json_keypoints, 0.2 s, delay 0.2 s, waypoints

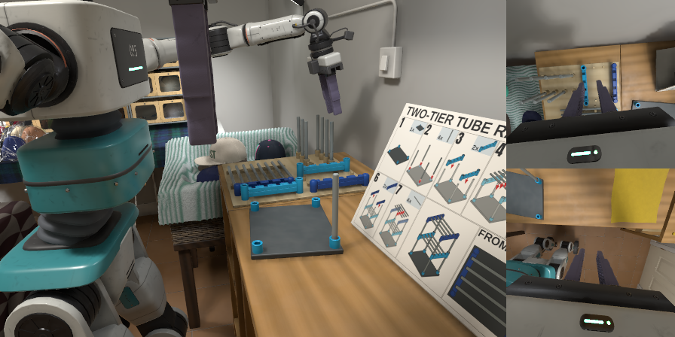R 300 -365 338, 0 0 -100, 0 -100 0, 30. L 630 338 224, 23 5 -97, 18 -98 0, 30. Base. Camera 333 -706 406, 4 95 -32, 100 -6 -6
{"right": {"points": [300.0, -364.8, 457.9, 300.0, -340.1, 337.9, 300.3, -389.8, 338.0]}, "left": {"points": [602.3, 332.7, 340.5, 634.0, 313.8, 223.7, 625.1, 362.6, 223.9]}, "base": [0.0, 0.0, 0.000]}

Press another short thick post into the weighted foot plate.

{"right": {"points": [300.6, -365.8, 458.6, 300.6, -340.8, 338.7, 300.5, -390.5, 338.6]}, "left": {"points": [626.4, 417.8, 320.0, 661.6, 403.0, 203.6, 648.0, 450.7, 204.0]}, "base": [-0.1, -0.1, 0.000]}
